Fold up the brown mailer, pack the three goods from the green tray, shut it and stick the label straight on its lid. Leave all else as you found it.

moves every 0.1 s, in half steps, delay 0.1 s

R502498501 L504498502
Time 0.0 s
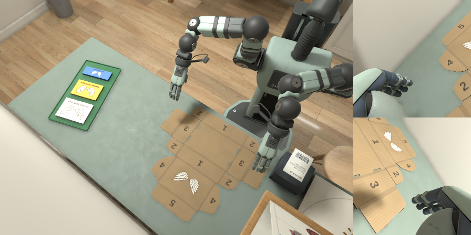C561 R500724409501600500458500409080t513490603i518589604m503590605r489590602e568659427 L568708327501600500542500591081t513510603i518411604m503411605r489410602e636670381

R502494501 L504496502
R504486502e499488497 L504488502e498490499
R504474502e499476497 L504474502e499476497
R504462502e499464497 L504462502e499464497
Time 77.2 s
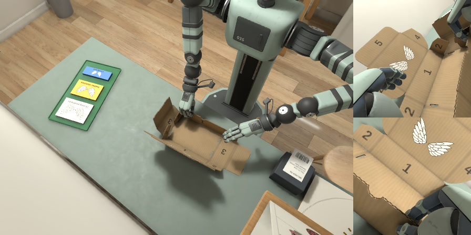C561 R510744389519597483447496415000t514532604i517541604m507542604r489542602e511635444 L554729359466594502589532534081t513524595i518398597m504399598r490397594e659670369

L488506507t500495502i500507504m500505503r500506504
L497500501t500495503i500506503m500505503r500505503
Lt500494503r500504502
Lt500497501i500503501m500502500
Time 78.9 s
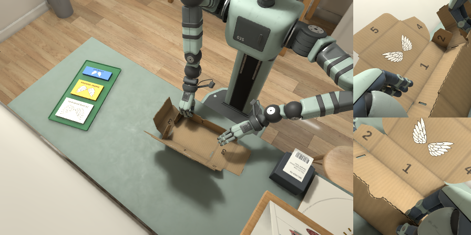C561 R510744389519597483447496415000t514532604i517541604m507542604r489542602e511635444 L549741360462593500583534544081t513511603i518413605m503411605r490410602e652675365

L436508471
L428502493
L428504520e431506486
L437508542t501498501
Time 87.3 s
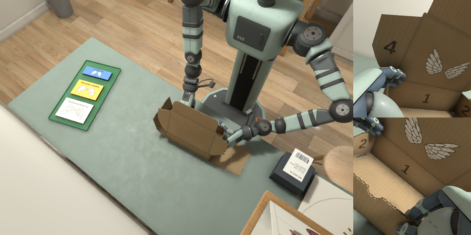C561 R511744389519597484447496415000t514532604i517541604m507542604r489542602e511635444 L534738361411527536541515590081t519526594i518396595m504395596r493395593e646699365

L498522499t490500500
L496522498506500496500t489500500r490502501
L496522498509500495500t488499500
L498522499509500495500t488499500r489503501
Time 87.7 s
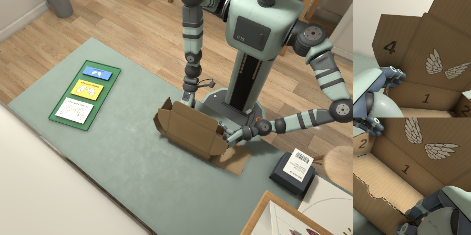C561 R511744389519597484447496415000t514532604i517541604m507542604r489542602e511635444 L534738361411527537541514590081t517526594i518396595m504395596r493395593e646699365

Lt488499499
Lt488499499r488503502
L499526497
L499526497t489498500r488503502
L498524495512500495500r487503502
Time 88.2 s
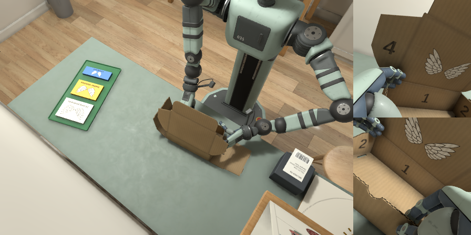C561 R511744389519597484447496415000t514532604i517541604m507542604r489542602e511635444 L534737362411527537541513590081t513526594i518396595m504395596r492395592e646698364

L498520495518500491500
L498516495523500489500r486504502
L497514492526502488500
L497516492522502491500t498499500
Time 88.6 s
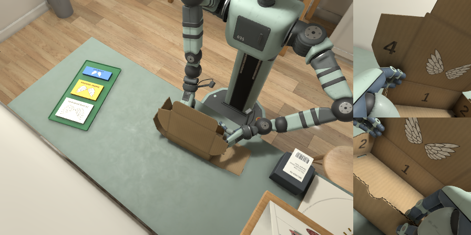C561 R511744389519597484447496415000t514532604i517541604m507542604r489542602e511635444 L534736361412527538541505591081t506525594i518396595m504395596r492395593e647696364

L496520494t506501501r485503501
R501528503 L496524494t509501501
L495524493r484501500
L496526494506502496500r483500499
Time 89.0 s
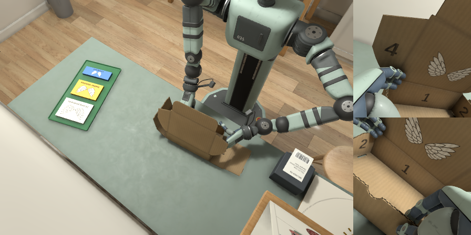C561 R511744390519597484447496415000t514532604i517541604m507542604r489542602e511635444 L533735360413527540542500591081t509525594i518396595m504395596r492398594e647694364

L497530496501500498500r483499499
R499528502 L499532497497500501500r482498498
L501534498495502502500
L499534497495502502500r481498498
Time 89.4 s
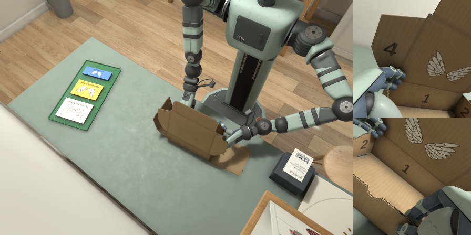C561 R511744390519597484447496415000t514532604i517541604m507542604r489542602e511635444 L533736360412527539541505591081t512525595i518396595m504395596r492398594e646695364

L499534497497500501500r481499498
hold
Lt497500500
L497530496509502495500t495500500
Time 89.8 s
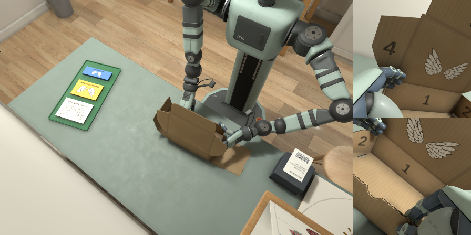C561 R511744390519597484447496415000t514532604i517541604m507542604r489542602e511635444 L534737360411527536541514590081t516526594i518396595m504395596r489393591e645698364

Lt494499500r483504501
Lt493499500r483505502
Rt503527486i499486492m497493496r501497499 Lt492499500r483506503
R499522502t501510497i500495498m499497499r500499500
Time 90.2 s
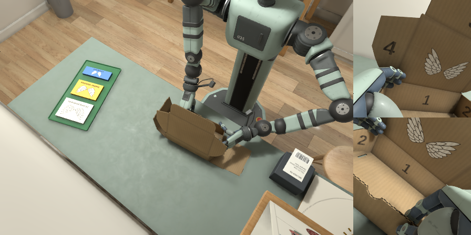C561 R511744390519597484447496415000t514532604i517541604m507542604r489542602e511635444 L534737360411527536541515590081t517526594i518396595m504395596r489392590e645698364

R499516502t500499500i500501500m501500500r500501500 Lt491498500r484507503
R497508501m503500500
R498500499i500501500m501501500r500501500 Lt491497501r484507502
Rt500500499i500501500r500501500 Lt491496502r484506502
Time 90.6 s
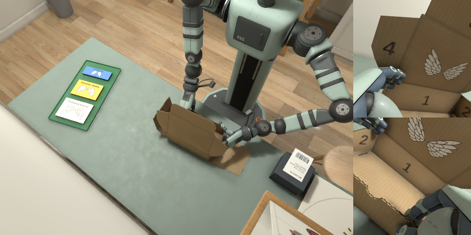C561 R511745390519597485447497415000t514530604i518543604m507543605r489544602e511635444 L533737360411527537541515590081t515528593i518396595m504395596r489394592e645698364

R498498499t500498500i500505500m500504500r500505500 Lt490496502
R498488499t499494500i500509500m500509500r499511500 Lt490496502
R498472499t499491500i500514500m499511500r500508499 Lt490496501
R494454499t499489500i500514500m498512500r500511500 L500532500t489495501
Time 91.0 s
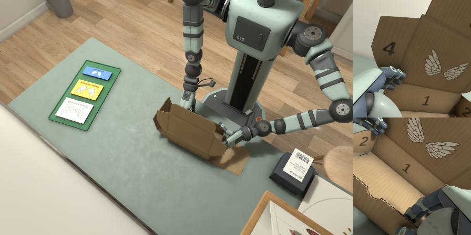C561 R511743390519597485447498415007t514528604i518547604m507548605r489549602e512633445 L533737360411527537541514590081t515527593i518396595m504395596r489396593e645698364

R490444502t500489500i500512500m499510500r501510500
R493460501t500489501i500511501m498512501r500513501 Lr485504501
Rt500488501i500511501m498512501r500512500 Lt490496501
Rt500488500i500511500m498513500r500513500 Lt496499501i500502501m500501500r496500500
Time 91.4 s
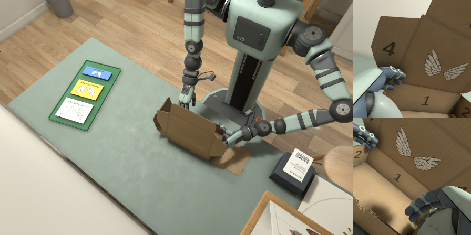C561 R510733391519597485447497415035t513515604i518563605m505562605r489562602e513626452 L533737360411527537541514590081t513525594i518396595m504395596r489396593e645697364

Rt500492500i500508500 Lt499495503i500505502m500503501r499499500
R496502498 Lt499490505i500507503m500504501r499499500
Rt500499500m500501500 Lt496491504
Lt495494503i500502501m498502501r494500501
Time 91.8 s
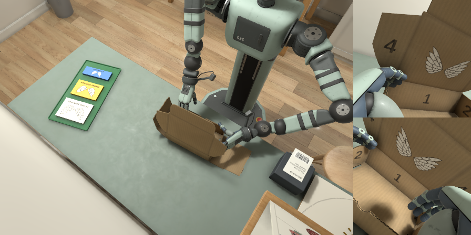C561 R510733390519597485447498415058t513504605i518574605m503575605r489575602e513626452 L533738360411527537542512590081t518524595i518400597m505397596r495395592e645698364

Lm498501501
R496500500499498502500 Lt495495503i500501501m498502501
R481486502496482509500 Lt494497502i500500501m498502501
R462466504493460519500 Lt494499501i500499500m498501501
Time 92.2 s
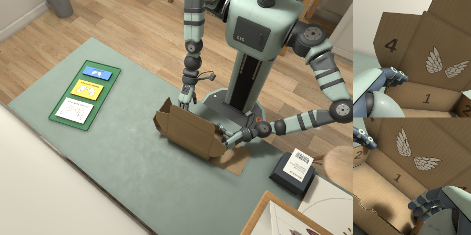C561 R510733390519597485447497415058t513504605i518575605m504574605r489575602e513626452 L533738360411527538542512590081t519519598i518403598m506398597r496395592e645698364

R451456505491446527500 Lt493501499i500497498m497499500
R446454505488442528500 Lt492503499i500497498
R449456504489442526500 Lt492503499i500497498
R450456502488444528500 Lt492503499i500497499m497499500
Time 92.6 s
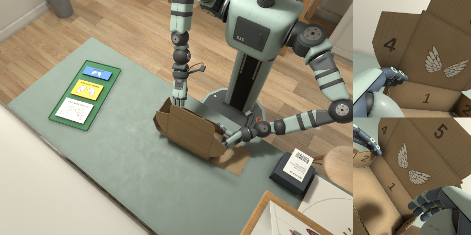C561 R501725391507598484481485403058t513504605i518575605m504574605r489575602e504624463 L533738360411527538542513590081t521520597i518400597m506397596r497394592e645698364

R462460492488470521500 Lt492502499
R479470479485504508500 Li500498499
R497480465484532496500
R510492458484550488500 Lt492500500
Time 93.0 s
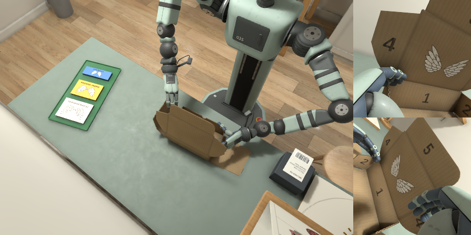C561 R492716390498597475504475403058t513504605i518575605m504574605r489575602e499623470 L533738360411527537542513590081t520524595i518397596m506396596r497394592e645698364

R508496448487552487500
R498496437488542488500
R484494429493526492500
R471496428 L502522501504500496500m497500500
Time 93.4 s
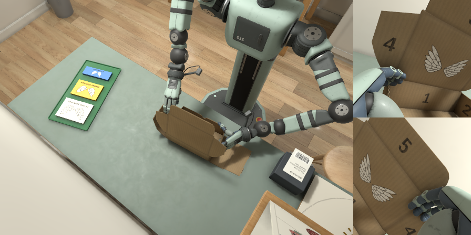C561 R493714378496594466470467411058t513504605i518575605m504574605r489575602e507623461 L533738360411527537542513590081t520525595i518397595m506396596r497393591e645698364

R476496450 L502522501
Rm500502500
R501498498 Lt493499500
hold
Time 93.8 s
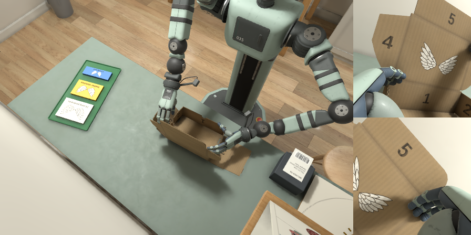C561 R488714368496594466465467413057t513504605i518575605m504573605r489575602e508627455 L533738360411527537541513590081t520526594i518397595m506395596r497392590e645698364

hold
Lt493498501
R498502499m499502499 Lt493494503i500503501m497503501
R499502497 Lt493492504i500504502
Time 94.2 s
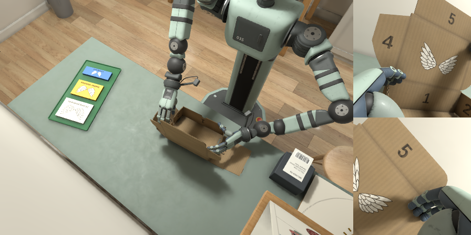C561 R488713368495594466465466413058t513504605i518575605m504574605r489575602e508627455 L533738360411527537541513590081t520525594i518397595m506395596r497392590e645698364

Lt493493504
Rm500502500 Lt493494503i500502501m497503501
hold
Lt493498501m497502501
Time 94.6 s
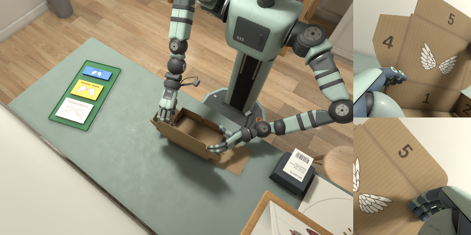C561 R488714368495594466465466413058t513504605i518575605m503575605r489575602e508627455 L533738360411527537542513590081t520520598i518401597m506397596r497392590e645698364

Lt493501500i500498500m497500501
Rm501502501 Lt493502499i500497499m497500500
R501500516 Lt492503498m497500500
R506496552 Lt492503499i500498499m497500500
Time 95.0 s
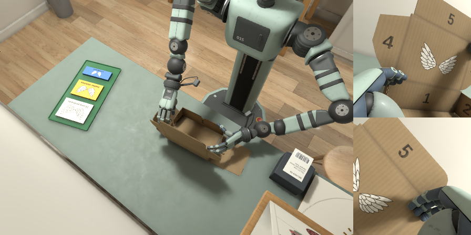C561 R489714368495594466465466413058t513504605i518575605m503576605r489575602e508627455 L533738360411527537542513590081t521521597i518399597m506396596r497392590e645698364

R502496577498492504500 Lt492503499
R486504573495476511500m500499500 Lt492502499i500499499
R469514558490460515500m500498500 Li500499499
R455522540488452519500 Lm497499500
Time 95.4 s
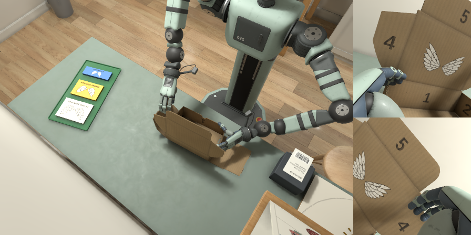C561 R488713382494592462478462410059t513504605i518575605m504576606r489575602e503623464 L533738360411527537542513590081t521525595i518397596m506396596r497392591e645698364

R450524529487448522500
R450524524488448523500
R452522525488446523500 Lt492499500
R454522526486446524500
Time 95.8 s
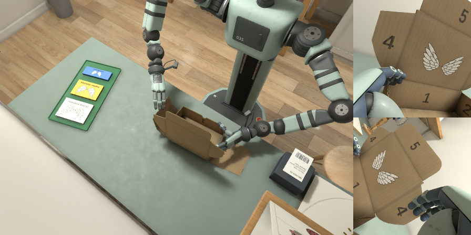C561 R478718389496588453518454413058t513504605i518575605m504575606r489575602e486634473 L533738360411527537541513590081t520526594i518397595m506396596r497392591e645698364

R452522525487448522500
R452524525488448523500 Lt493498501m497500500
R453524523488448523500 Lt493495503i500502501m497501500
R454524522488448521500 Lt493493504i500503502m497502501
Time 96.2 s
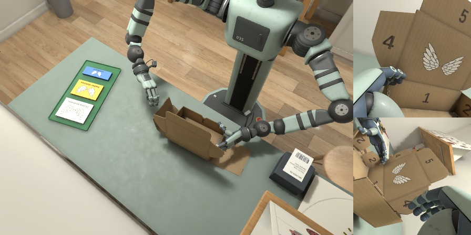C561 R468723395501583444557454432058t513504605i518575605m504575606r489575602e475646475 L533738360411527537541513590081t520526594i518397595m506396596r497392591e645698364

R461520521489456517500
R479512512495476511500 Lt493496502i500501500m497501500
R495504502 Lt493499501m497500500
Lt493500500i500498499
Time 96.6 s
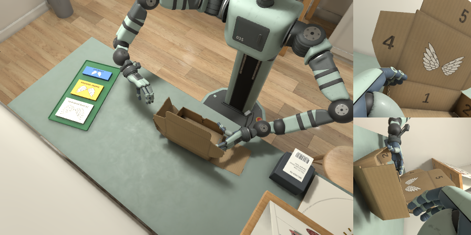C561 R461727399507580440577457452058t513504605i518575605m504575606r489575602e470660475 L533738360411527537542513590081t520523596i518399597m506397596r497393591e645698364

Lm497499500
Lt492501499i500498499
hold
R503498499
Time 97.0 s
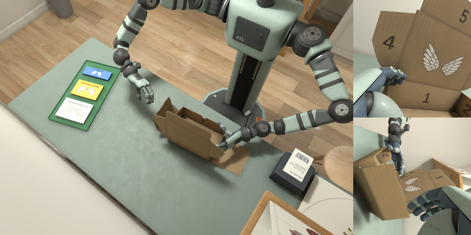C561 R461727399507580440577457452058t513504605i518575605m504575606r489575602e470660475 L533738360411527537542513590081t520525595i518397595m506396596r497393591e645698364

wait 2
Lt493497502i500501501
hold
Lt493494503i500506504m497504503r492507505
Lt494485507i499511506m497508504
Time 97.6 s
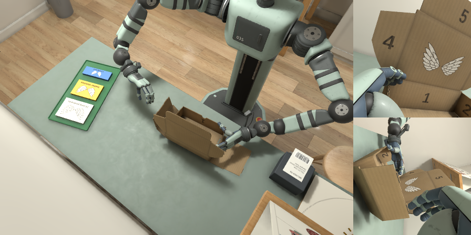C561 R461726399507580440577457452058t513504605i518575605m504575606r489575602e470660475 L533738360411527537541513590081t520525595i518397596m506396596r497393591e645698364

L502522496t495473510i499517507m497511504
L500522496t496466509i499520505m498512503
L499522497i500514503m498508502r492503503
Lt494518494i501489497m498497501r492504504
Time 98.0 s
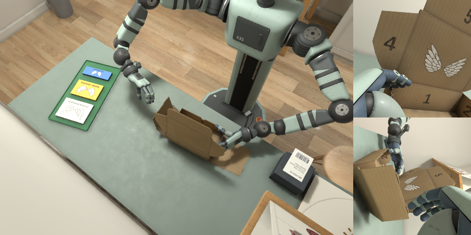C561 R462726399507580440577458452058t513504605i518575605m504575606r489575602e470660475 L533738360411527537542513590080t518503604i517415603m506406600r498399595e645698364

Lt497532490i501481494m498491498r494501502
Lt496535487r493500501
Lt497522488r491501501
Li500497499r490502501
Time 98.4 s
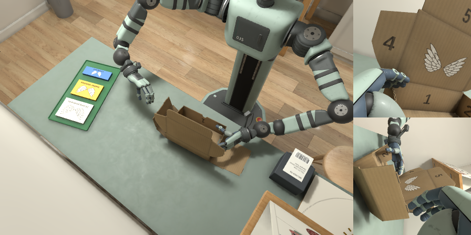C561 R461726399507580440577457452058t513504605i518575605m504575606r489575602e470660475 L532738359411527537541514590081t515522598i518403599m507403600r498398595e645698364

L501500498500500500500t501506495r489503502
Lt502505496r488504502
Lt499499501r489504502
Lt498495503m498499500r490504502
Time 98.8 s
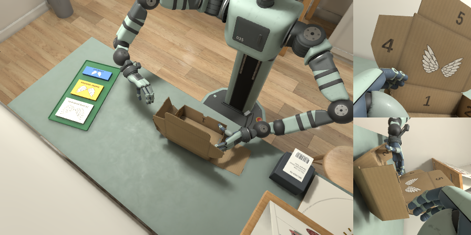C561 R461726398507580440577457452058t513504605i518575605m504575606r489575602e470660475 L532737359411528536541516590081t514528593i518400598m505400599r494399595e645698364

Lt500495504r489503502
L503510504t500495503r489503502
Lt498496501r488503502
Lt499498500
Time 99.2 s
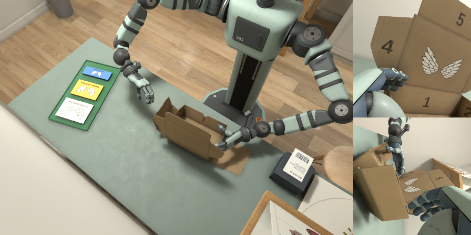C561 R461726399507580440577457452058t513504605i518575605m504575606r489575602e470659475 L532737359411527536541516590081t513523597i518400598m503400599r491400596e645698364

L504516502508500497500r489503501
L508526506514500494500
L512532508517502493500
L511532505r488503501
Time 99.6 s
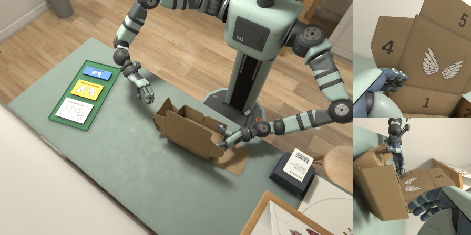C561 R461726399507580440577457452058t513504605i518575605m504575606r489575602e470660475 L533737360411527536541515590081t513521598i518400598m503400599r491400596e645697364

Lr487502501
hold
Lr486502501
R509490504505508498500t500502500i500497500m499497500r500497500 Lt497500500
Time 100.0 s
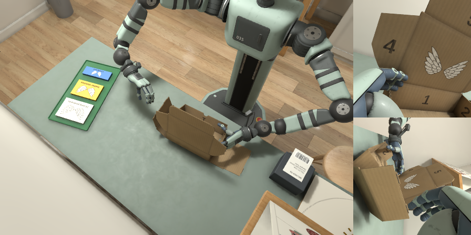C561 R462726399507580440577457452058t513504605i518575605m504575606r489575602e470660475 L533737360411527538542512590081t514521598i518400598m503399599r492400596e646697364

R526464520518526495500t500506500i500494500m499494500r500494500e541404498 Lr485502501
R541446534528544494500t500509500i500491500m500491500r500491500e570362503
R551450532529552490500t500511500i500489500m500489500r500489500 Lr484502501
R559468520526554484500t500510500i500495500m500494500r500495500 Lt498500499
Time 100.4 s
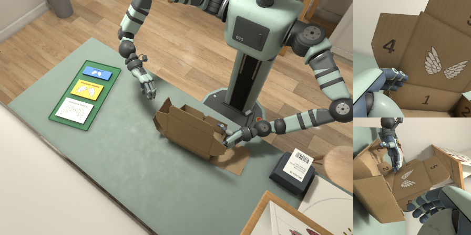C561 R466720403500586449565461435048t513509605i518569605m503569606r489570602e477643475 L533737360411527538542513590081t513521598i518400598m503399599r492400596e646697364

R565486508522556478500t500503500i500495500m500494500r500495500 Lr483503501
R569498501520556474500t500503500i500496500r500496500 Lt497500499
R571502497518554473500t500504499m500497499 Lr483503500
R570502494517554475500t500499500i500499500r500499500 Lt497501500r483503500
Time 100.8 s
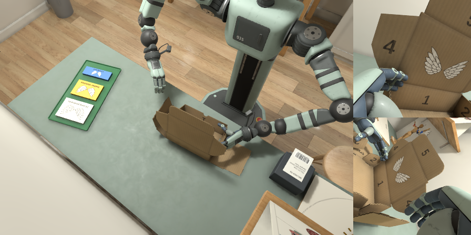C561 R480716406497593465527467410032t513516605i518561605m503561606r489562602e493625476 L533737360411527538542513590081t514521597i518400598m503399599r491399596e646697364

R572504491515554474500t500501500 Lr483503500
R574508485512556472500
R579512476505556471500 Lt497500500r482503500
R579524470503552472500i500499500r500499500e618498438 Lt497500499
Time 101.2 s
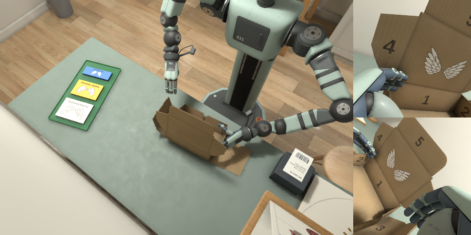C561 R495717404503597474482475405029t513518605i518560605m503559605r489561602e512617469 L533737360411527538542513590081t513521597i518400598m503399599r491400596e646697364

R572546471500544478500e586516435
R562564475499532484500e541532435 Lr482503500
R546578480498516490500e490546435 L502532501510498494500t498501500r482503500
R528578485e457554438
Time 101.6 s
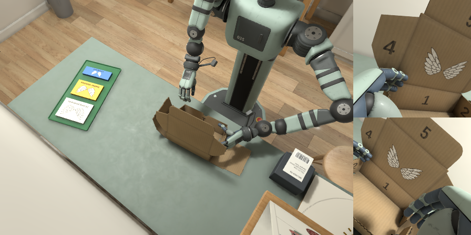C561 R511725398510596473450481415028t513519605i518559605m503559605r489560602e529620454 L534737360411527538542513590081t513521597i518400598m503399599r490400596e645697364

R512568486e448552452 Lt499501500
R501554485e453548464
R494544486e468540471 Lt499500499
R491534487e482530478
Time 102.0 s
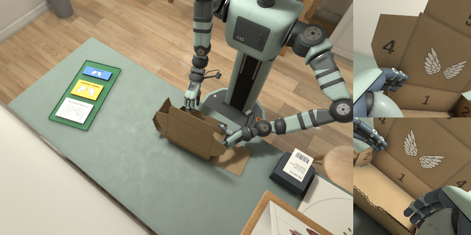C561 R515740395511595472448481417028t513519605i518559605m503559605r489560602e520631444 L533737360411527537542513590081t512522597i518400598m503399599r490399596e646697364

R493520492e493516488 Lr482504500
Lt499500500r482504500
Lt498500500
hold
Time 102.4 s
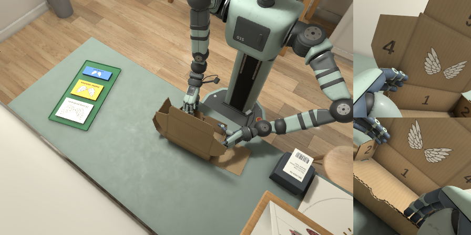C561 R514744394511595472448481417028t513519605i518559605m503559605r489560602e517635441 L533737360411527537542513590081t514521597i518400598m503399599r490400596e646697364

hold
Rt500503500i500497500m500498500r500498500
Rt500505500i500495500m500496500r500495500
Rt500505500i500495500r500495500
Rt500505500i500494500m500496501r500495500 Lt499501499r481504501
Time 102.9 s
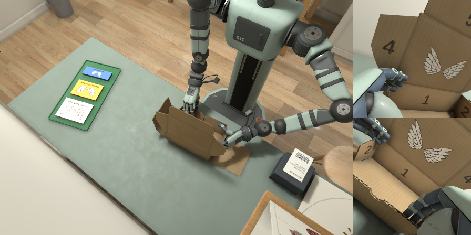C561 R514744394511595472448481417022t513522605i518556605m503557605r489557602e517635441 L533737360411527537542513590081t514521597i518400598m503399599r490400596e646697364

Rt500504500i500494500m500496501r500495500
Rt500504500i500494500m500495500r500495500
Rt500505500i500494500m500494500r500495500
Rt500505500i500497500m500494500r500495500
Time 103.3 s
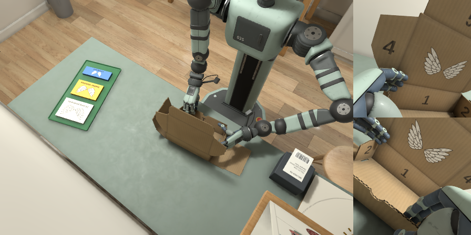C561 R514744394511595472448481417011t513527605i518550606m503552605r489551602e517635441 L533737360411527537542513590081t515522596i518400598m503399599r490399596e646697364

R500502500501500498500t500505500i500500499m500494500r500500499 Lt498501500
Rt500505500m500499499r500501500 Lt499501500
Rt499505500
R500502500t499505500 Lt500501500r481505500
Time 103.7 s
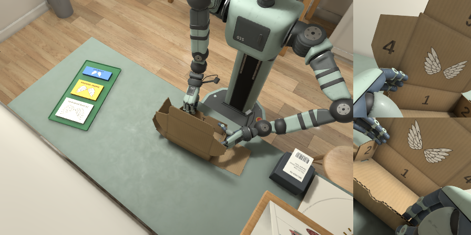C561 R514744394511595472448482417004t513533605i518549605m503549606r489550602e517635441 L533737360411527537542513590081t515523596i518400598m503399599r490399596e646697364

Rt500505498i499497499m500495499r500499499 Lt499500500
Rt502517491i499489496m501491497r501496499
Rt505529482i499482492m501487494r501495498 Lt498500500
Rt505532478i499481490m501487493
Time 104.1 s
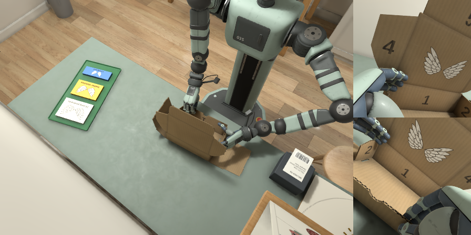C561 R514744394511595472448482417000t513536604i517547604m504548606r490549602e517635441 L533737360411527537542514590081t516523597i518400598m503399599r490399596e645697364

Rt505532479i500482491r500496498
Lt498500499
Rm500487494
Rt505531480 Lt498500499
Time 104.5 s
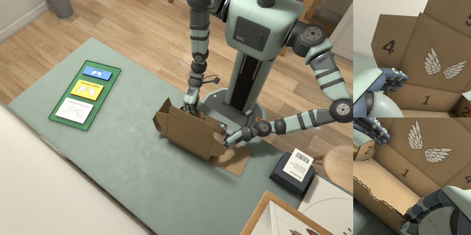C561 R514744393511595472448482417000t513537603i517546604m504548605r490548601e517635441 L533737360411527537542514590081t515523596i518400598m503399599r490399596e645697364

Lr481505501
hold
Lt499501500
Lr480504500
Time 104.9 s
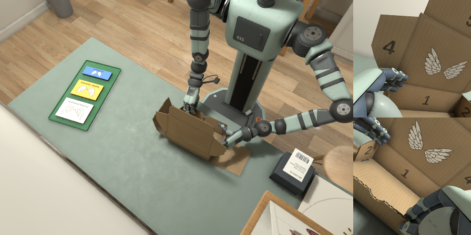C561 R514744393511595472448481417000t512537603i517546604m503548606r489548601e517635441 L533737360411527537542513590081t515523596i518400598m503399599r490400596e646697364

Lt500501500
hold
Lt501501500
Lt500501499i500499499m500499499r480503499
